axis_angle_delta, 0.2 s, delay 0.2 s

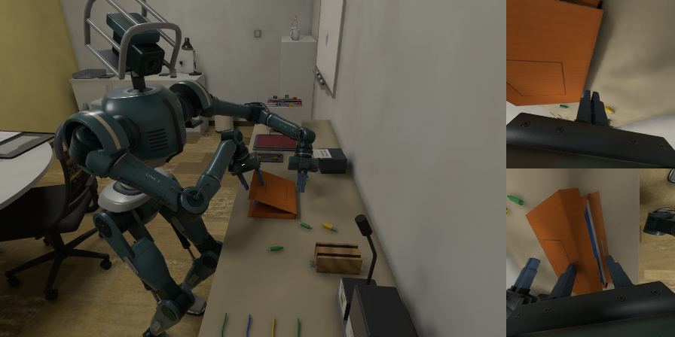R 343 172 853, 32 18 -93, -88 -31 -36, 55. L 508 236 836, 14 -57 -81, 94 34 -8, 3. Base. Camera 762 -697 1435, -39 79 -47, 90 43 -2

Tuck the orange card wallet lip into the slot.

right position: 0.0 0.0 -0.1; rotation: 0.01 0.89 -0.46 0.1; gripper: 7.0
left position: -0.1 -0.1 0.0; gripper: 0.7
base: 0.0 0.0 0.0
